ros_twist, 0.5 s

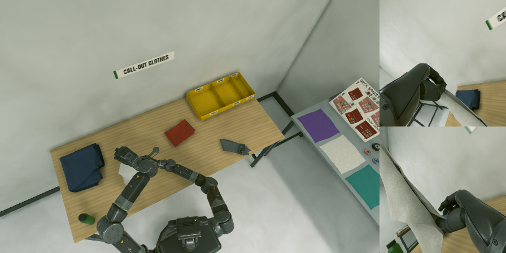R 592 93 190, -7 100 -3, 89 8 45, 16, tips 15 30 124, 21 62 125, 4 61 125, -13 62 122, -27 64 109. L 554 130 551, 45 27 -85, -73 -44 -53, 0, tips 13 -52 119, 17 -57 125, 4 -60 125, -12 -53 122, -27 -56 109. Base. Camera 9 60 1736, 40 -24 -88, -44 -90 4

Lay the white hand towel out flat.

right_twist: {linear: {x: -0.006, y: -0.001, z: -0.005}, angular: {x: 0.00, y: 0.00, z: 0.00}}
right_gripper: {position: 0.001}
right_thumb: {thumb_x: 0.001, thumb_y: 0.012, thumb_z: 0.000}
right_index: {index_x: 0.000, index_y: -0.015, index_z: 0.000}
right_middle: {middle_x: 0.000, middle_y: -0.014, middle_z: 0.000}
right_ring: {ring_x: 0.000, ring_y: -0.017, ring_z: 0.000}
right_little: {little_x: 0.000, little_y: -0.014, little_z: 0.000}
left_twist: {linear: {x: 0.000, y: 0.000, z: 0.000}, angular: {x: 0.00, y: 0.00, z: 0.00}}
left_gripper: {position: 0.000}
left_thumb: {thumb_x: 0.000, thumb_y: 0.000, thumb_z: 0.000}
left_index: {index_x: 0.000, index_y: 0.000, index_z: 0.000}
left_middle: {middle_x: 0.000, middle_y: 0.000, middle_z: 0.000}
left_ring: {ring_x: 0.000, ring_y: 0.000, ring_z: 0.000}
left_little: {little_x: 0.000, little_y: 0.000, little_z: 0.000}
cmd_vel: {linear: {x: 0.000, y: 0.000}, angular: {z: 0.000}}
